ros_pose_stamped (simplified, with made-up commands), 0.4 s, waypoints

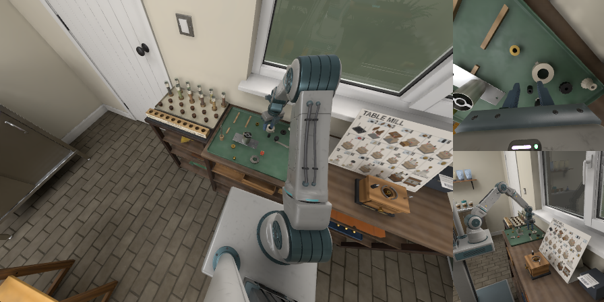R 598 144 61, -1 0 -100, 67 -75 -1, 36. Base. Camera -14 174 754, 47 18 -87, 35 -94 0
pose: {position: {x: 0.5981, y: 0.1437, z: 0.0613}, orientation: {x: -0.934, y: -0.357, z: 0.003, w: 0.002}}
gripper: {position: 0.0359}
base: {forward: 0.0000, left: 0.0000, turn_left: 0.000}

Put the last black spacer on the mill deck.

pose: {position: {x: 0.5809, y: 0.1258, z: 0.0507}, orientation: {x: -0.934, y: -0.357, z: 0.002, w: 0.002}}
